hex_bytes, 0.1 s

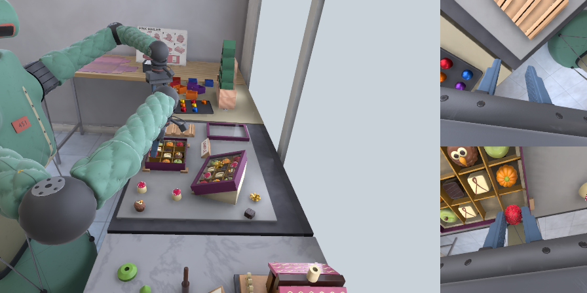R -193 533 841, -20 98 -1, 6 0 -100, 26. L -243 468 1216, 0 100 0, -83 0 -56, 40. Base. Camera 1428, 5 50 86, 100 -9 0

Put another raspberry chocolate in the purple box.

8077FE844800800800C63800800800800800800A27800800800
